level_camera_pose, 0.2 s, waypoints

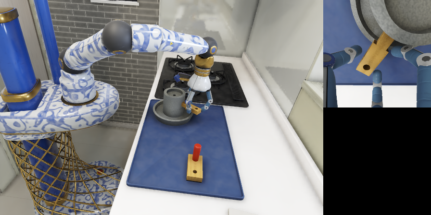R 161 489 762, -6 100 -5, 65 8 76, 55, tips 0 -38 147, 31 18 146, -28 17 146. Base. Camera 1429, 3 55 84, 100 -5 0
R540622440494600495565508576055t500500500i500500500m500500500 B500500500

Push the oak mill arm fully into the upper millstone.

R540619440494600495565508576069t500492500i509504500m490506500
